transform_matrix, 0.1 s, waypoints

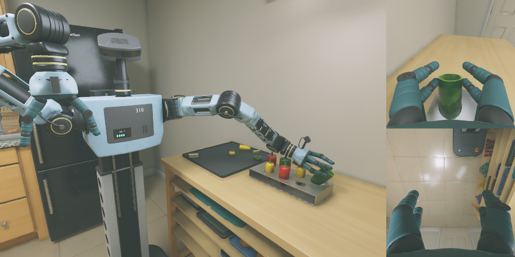R 382 -250 1219, 0 0 -100, 0 100 0, 112, tips 19 -66 131, 19 66 131, -19 66 131, -19 -66 131. L 629 613 976, 93 21 -29, 22 -98 0, 41, tips 19 29 131, 19 -29 131, -19 -29 131, -19 29 131. Base. Camera 906 -276 1330, -78 58 -23, 60 80 -1
right matrix: -1.000 0.000 -0.002 0.382 0.000 1.000 0.001 -0.250 0.002 0.001 -1.000 1.219; gripper: 0.112; thumb: 0.019 -0.066 0.131; index: 0.019 0.066 0.131; middle: -0.019 0.066 0.131; ring: -0.019 -0.066 0.131
left matrix: 0.283 0.222 0.933 0.629 0.066 -0.975 0.212 0.613 0.957 0.002 -0.291 0.976; gripper: 0.041; thumb: 0.019 0.029 0.131; index: 0.019 -0.029 0.131; middle: -0.019 -0.029 0.131; ring: -0.019 0.029 0.131
base: 0.000 0.000 0.000

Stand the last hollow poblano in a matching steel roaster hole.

right matrix: -1.000 0.000 0.000 0.382 0.000 1.000 0.002 -0.250 0.000 0.002 -1.000 1.219
left matrix: 0.382 0.222 0.897 0.609 0.091 -0.975 0.203 0.609 0.920 0.004 -0.393 0.976; thumb: 0.019 0.029 0.130; middle: -0.019 -0.011 0.127; ring: -0.019 0.011 0.127
